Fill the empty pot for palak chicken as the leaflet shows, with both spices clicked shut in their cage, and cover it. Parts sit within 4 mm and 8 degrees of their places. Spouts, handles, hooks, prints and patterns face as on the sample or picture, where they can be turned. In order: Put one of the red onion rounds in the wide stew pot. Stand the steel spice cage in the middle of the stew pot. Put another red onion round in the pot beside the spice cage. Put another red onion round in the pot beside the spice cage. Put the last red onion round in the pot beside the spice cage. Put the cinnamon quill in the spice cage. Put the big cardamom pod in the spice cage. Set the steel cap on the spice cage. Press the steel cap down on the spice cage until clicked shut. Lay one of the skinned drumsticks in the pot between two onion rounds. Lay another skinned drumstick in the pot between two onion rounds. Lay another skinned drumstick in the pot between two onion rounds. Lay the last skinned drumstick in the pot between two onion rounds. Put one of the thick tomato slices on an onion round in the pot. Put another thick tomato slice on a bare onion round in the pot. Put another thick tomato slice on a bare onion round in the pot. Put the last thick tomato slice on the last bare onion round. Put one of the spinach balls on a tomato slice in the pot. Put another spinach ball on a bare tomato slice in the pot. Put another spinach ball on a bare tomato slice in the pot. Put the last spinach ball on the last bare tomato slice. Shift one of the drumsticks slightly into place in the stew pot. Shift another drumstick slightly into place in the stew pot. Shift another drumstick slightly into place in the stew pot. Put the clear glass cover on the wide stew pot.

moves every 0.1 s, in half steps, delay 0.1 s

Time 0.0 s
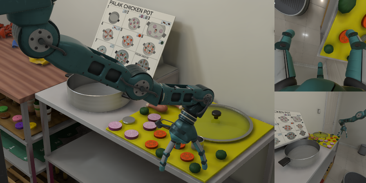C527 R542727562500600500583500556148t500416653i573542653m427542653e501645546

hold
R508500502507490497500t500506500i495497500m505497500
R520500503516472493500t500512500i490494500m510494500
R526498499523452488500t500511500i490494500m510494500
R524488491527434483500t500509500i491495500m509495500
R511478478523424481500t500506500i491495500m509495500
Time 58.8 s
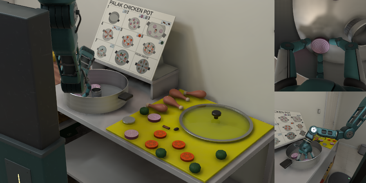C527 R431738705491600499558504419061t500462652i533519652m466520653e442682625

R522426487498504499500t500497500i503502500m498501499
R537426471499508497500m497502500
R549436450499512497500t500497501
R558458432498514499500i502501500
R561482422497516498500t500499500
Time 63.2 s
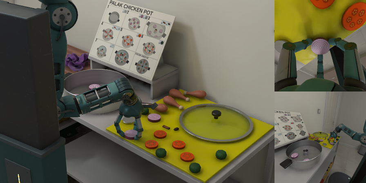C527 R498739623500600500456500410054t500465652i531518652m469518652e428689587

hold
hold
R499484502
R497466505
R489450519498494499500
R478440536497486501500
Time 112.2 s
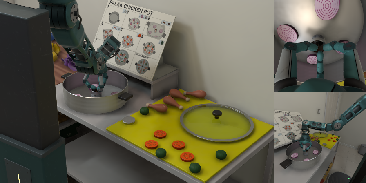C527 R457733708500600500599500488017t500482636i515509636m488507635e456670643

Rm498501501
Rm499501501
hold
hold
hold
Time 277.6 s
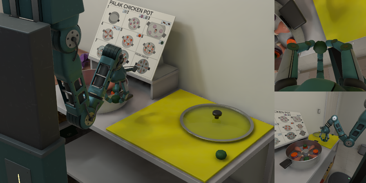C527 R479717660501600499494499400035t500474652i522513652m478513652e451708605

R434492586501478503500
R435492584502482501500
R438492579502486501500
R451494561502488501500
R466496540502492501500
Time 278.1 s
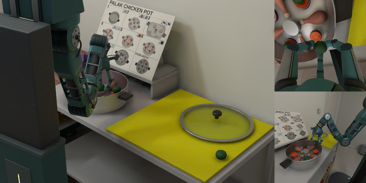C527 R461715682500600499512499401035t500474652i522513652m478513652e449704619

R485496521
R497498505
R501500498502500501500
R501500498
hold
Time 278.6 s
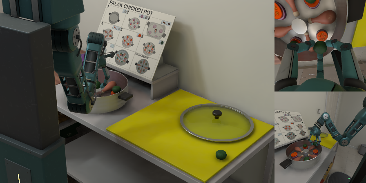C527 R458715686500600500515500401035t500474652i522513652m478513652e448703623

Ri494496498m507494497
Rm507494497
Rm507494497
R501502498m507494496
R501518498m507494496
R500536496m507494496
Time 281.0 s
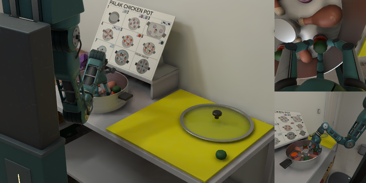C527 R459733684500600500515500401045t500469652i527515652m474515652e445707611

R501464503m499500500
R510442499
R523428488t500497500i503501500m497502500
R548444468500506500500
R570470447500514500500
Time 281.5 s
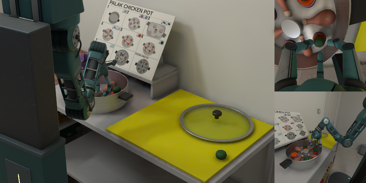C527 R460724684500600500515500401045t500469652i527515652m473516652e448705616

R582488435500520500500
R584496432498522499500
R583500433498526499500
R582502435498530499500
R580500434498532499500
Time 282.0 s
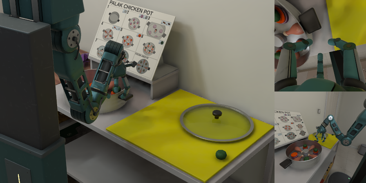C527 R483717666500600501496501400051t500466652i529517652m471517652e454706610

R583500433498534499500
R583500433500534500500
R582500435500534500500
R582500435498534499500
R582500435498534499500
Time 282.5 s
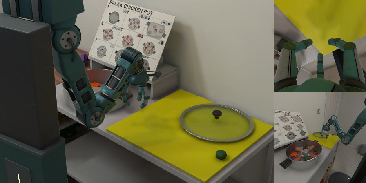C527 R505718648499600501464500407051t500466652i529517652m471517652e460706604

R582500435499532497500
R583500433499530497500
R583500433498530499500
R583498433498528499500
R582498435498526499500
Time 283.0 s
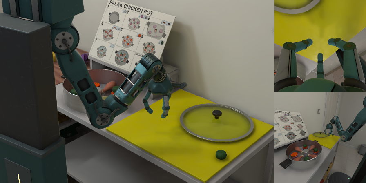C527 R528718629500600501438500422051t500466652i529517652m471517652e470703600

R582500435498524499500
R582500435499524497500
R580500434499522497500
R581500432500524500500
R583500433500526500500
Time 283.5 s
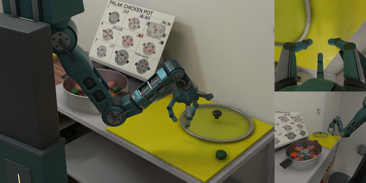C527 R551718611500600500421500438051t500466652i529517652m471517652e483698595

R582504435499524497500
R581510437499524497500
R578518437498524499500
R573524441499522497500
R554528458499518497500
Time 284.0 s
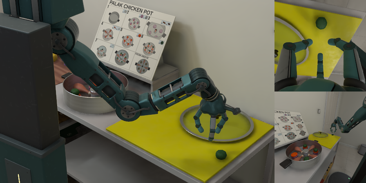C527 R573720593499600500409499459051t500466652i529517652m470517652e497688588

R532526475499512497500
R515514490499506497500
R504504498
hold
hold
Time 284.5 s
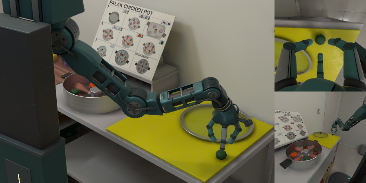C527 R582725586500600500405500468051t500466652i529517652m470517652e501683586

hold
R499520502
R499542502
R499548502
R502544501
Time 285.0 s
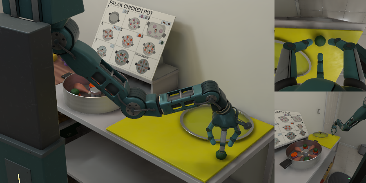C527 R582729586500600500405500468051t500466652i529517652m470517652e500684586

R502534501500500500500
R500522500
R500510500
hold
hold
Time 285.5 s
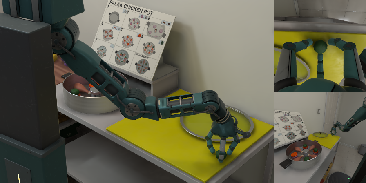C527 R582738586500600500405500468051t500466652i529517652m470517652e499685586

Rt500502500i498499500m502499500
Rt500508500i493496500m507496500
Rt500511500i490494500m510494500
Rt500511500i490494500m510494500
Rt500502499i497498499m503498499
Rt500504497i493496496m506497496
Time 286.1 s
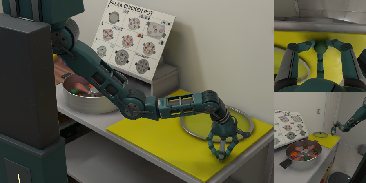C527 R582737586500600500405500468037t500474653i523514653m477513653e499685586

Ri492495495m507496496
Rt500505498i493496496
R500500500m506497498
hold
Ri494496498
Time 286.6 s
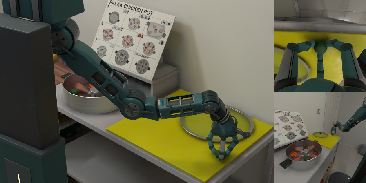C527 R582738586500600500405500468035t500475652i522513652m478513652e499685586

hold
hold
R500482500
R495464504500498500500
R479448523500488500500
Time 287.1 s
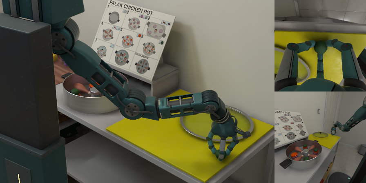C527 R582736586500600500405500468035t500475652i523513652m478513652e500685586

R459444545500478500500
R443456563500472500500
R430474577499470502500
R425484581499472502500
R427488582501472503500
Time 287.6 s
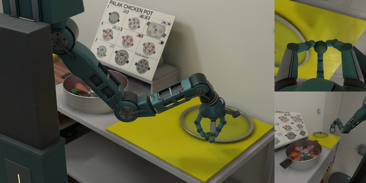C527 R570724599501600500414501450035t500475652i523513652m478513652e493691591

R427490582501468503500
R426490584501464503500
R426490584502460501500
R427490582502458501500
R425490581499458502500
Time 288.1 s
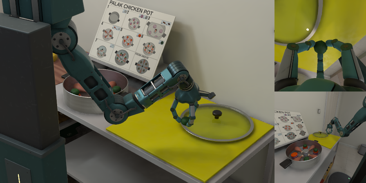C527 R550721622501600500434501425035t500475652i523513652m478513652e482698599

R427488582499456502500
R427488582502456501500
R427488582502454501500
R427488582501454503500
R428488580501454503500
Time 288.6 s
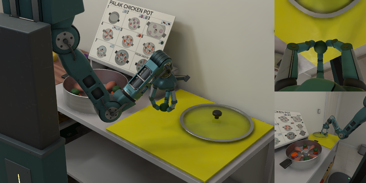C527 R529718644501600500471500404035t500475652i523513652m478513652e475700606

R428490580502452501500
R427492582500452500500
R427494582499452502500
R427494582501452503500
R428496580502454501500
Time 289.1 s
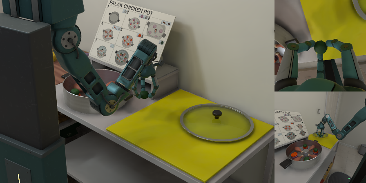C527 R509716667501600499516499401035t500475652i523513652m478513652e472699617

R428498580502456501500
R427498582502456501500
R427500582502456501500
R428500580502458501500
R427498582500460500500
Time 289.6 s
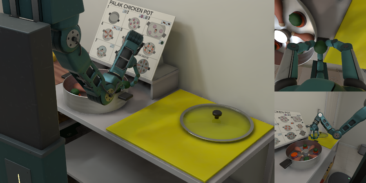C527 R489715689501600500556499417035t500475652i523513652m478513652e467695630

R427498582500462500500
R428500580502464501500
R428500580502466501500
R427498582502468501500
R428498580502470501500
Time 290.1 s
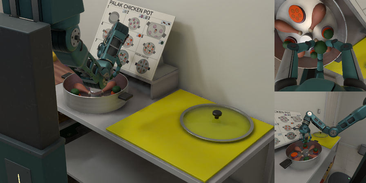C527 R468715712501600499582499443035t500475652i523513652m478513652e461686646

R431500575502472501500
R446500558502480501500
R464498539502488501500
R484498518502494501500
hold
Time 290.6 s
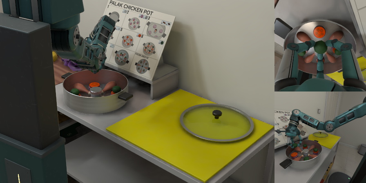C527 R452715730500600500593500462035t500475652i523513652m478513652e455672660

R503500499i494495498
Ri494495498
Ri494495498
Ri494495498m506496498
Ri494495497
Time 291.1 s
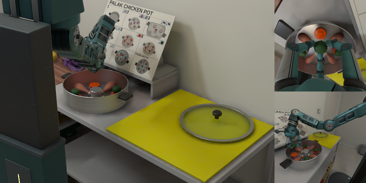C527 R452715730500600500593500463035t500475652i523513652m478513652e455672661

Ri494495497m506496498
R500502500i494495497
R499516502i494495497
R500534504i494495497
R499554506498498499500i494495498
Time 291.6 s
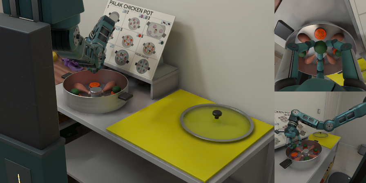C527 R452716730500600500593500463035t500475652i522513652m478513652e455672660

R499564509i494495498
R499554506i494495498
R500538504i494495497
R500526504503500499500i494495497
R501518503t500503499i496496498m504497498
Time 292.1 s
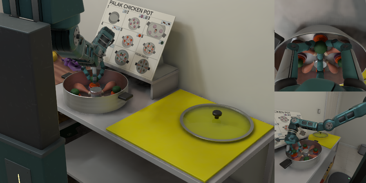C527 R451731732500600499593500464035t500475652i523513652m478513652e454670661

R500510500t500501500i499499500m501499500
Rt500499500i501500500m499500500
Rt500499500i501501500m499501500
Rt500498500i502501500m498501500
Rt500498500i502501500m498501500
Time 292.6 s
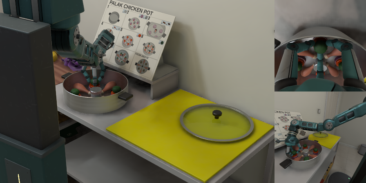C527 R451733733500600500593500464038t500473652i524514652m476514652e454670661

Rt500498500
Rt500498500i502501500m498501500
Rt500498500
hold
Rt500499500
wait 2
R501484498t500499500m499500500
R497466493499498502500
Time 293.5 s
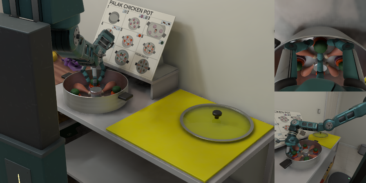C527 R451733732500600500593500464045t500469652i527515652m474515652e454670661

R485448482501484510500
R471436471502468520500t500497500i503502500m497502500
R455438459503458523500t500493500i507504500m493504500
R442448453504458524500
R448466459503468518500
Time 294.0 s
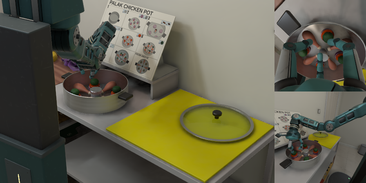C527 R445719726489599501598511484052t500466652i529517653m470517652e455673659

R461480472501482510500
R479490485499492506500
hold
hold
R502500501500500500500
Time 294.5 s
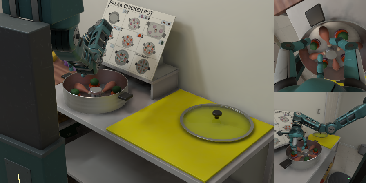C527 R436714720479598500598521500061t500462652i534519653m466520652e453677657

R500500500
hold
hold
hold
R500522500500498500500
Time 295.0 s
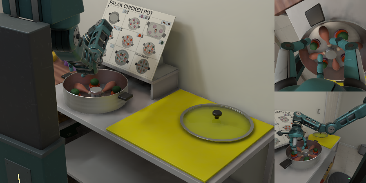C527 R436714720479598500598521500061t500462652i534519653m466520652e453677657

R500548500500496500500
R500570500500496500500
R499580502500496500500
R498572499500496500500
R500556500
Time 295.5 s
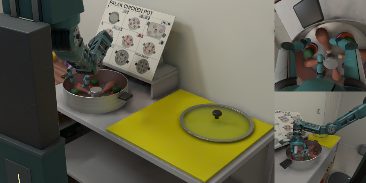C527 R436730720479598499598521503061t500462652i534519653m466520652e453678656

R500540500
R500524500
R500510500
hold
hold
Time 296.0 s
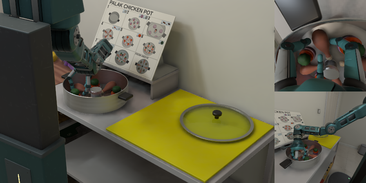C527 R436738720479598499598521504061t500462652i534519653m466520652e453677657

R500500500
R500502500t500502500i497499500m502499500
Rt500508500i493496500m507496500
Rt500511500i490494500m510494500
Rt500507500i493496500m507496500
Rt500502499i495497498m502499499
Rt500505497i490494495m504497497
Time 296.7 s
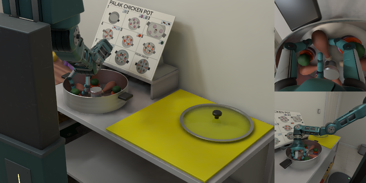C527 R436738720479598499598521504049t500467653i530517654m474515652e453677657

Rt500509496i486492494m507496496
Ri488493496
Rt500512497i486492495m507496498
Rm505497499
Ri486491495m504498499
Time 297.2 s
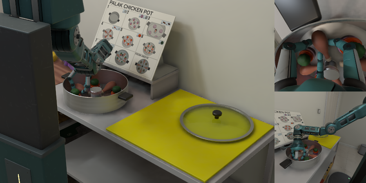C527 R436738720479598499598521504044t500468652i529517652m479512649e453677657

hold
hold
R501494498502500501500
R501490498504502505500
R499492502505504508500
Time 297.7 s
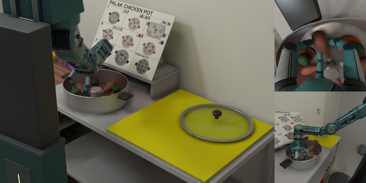C527 R436737720479598500598521504043t500468652i529517652m479512650e453678656

R496496502505504508500i486490495
R498500503505504508500i486490495
R498504503503504507500t500508498i490493497m502499500
Rt500503499i496497499m501500500
R498500499502500501500t500499500i501500500m499500500
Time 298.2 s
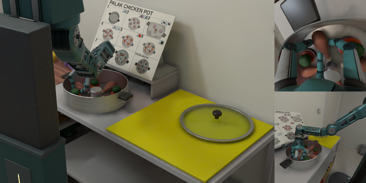C527 R435737721472596504596528501043t500468652i529517653m479512650e454680654

Rt500499500m499501500
Rt500498500i501501500m498501500
R500500500t500498500m497502500
Rt500495500i503502500m493504501
Ri504502499m492505501
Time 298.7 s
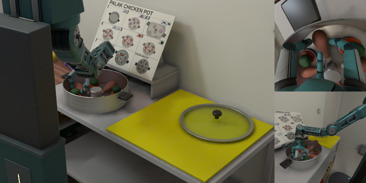C527 R435737721472596505596528501049t500465652i532518653m476514650e454680654

Ri502501500m492504502
hold
Rm497502501
hold
Rm498501500
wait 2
R500484500
